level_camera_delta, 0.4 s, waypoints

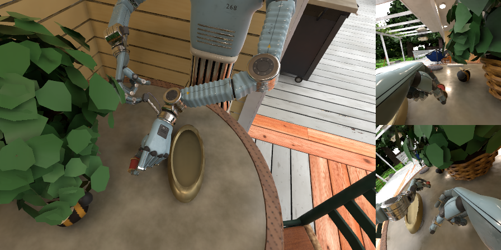R -137 525 621, 90 39 -18, -34 41 -85, 60, tips 16 50 128, 25 127 127, 6 127 127, -10 63 72, -21 60 63. L -122 584 338, -57 80 -19, -2 22 98, 16, tips 17 -60 128, 16 -117 127, 7 -69 80, -9 -62 64, -21 -61 55. Camera 1372, 5 75 66, 100 -7 0

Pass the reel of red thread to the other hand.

R522496486503498488501t500499500i500500500m500500500r500500500l501500500 L527470541501534503485t499491499i502515498m501501496r500500497l500499496
